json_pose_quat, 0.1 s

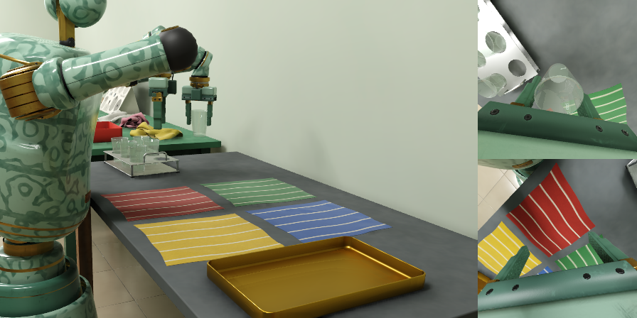R 343 62 218, 0 0 -100, 0 100 0, 110. L 445 420 175, 0 1 -100, 97 -25 -1, 60. Base. Camera 466 -1333 400, 7 98 -20, 100 -6 3
{"right": {"position": [0.343, 0.062, 0.218], "rotation": [0.001, 0.000, -1.000, 0.000], "gripper": 0.110}, "left": {"position": [0.445, 0.420, 0.175], "rotation": [0.005, -0.791, -0.612, -0.001], "gripper": 0.060}, "base": [0.000, 0.000, 0.000]}

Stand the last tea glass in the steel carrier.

{"right": {"position": [0.343, 0.061, 0.218]}, "left": {"position": [0.400, 0.417, 0.174], "rotation": [0.006, -0.791, -0.612, 0.002], "gripper": 0.057}}
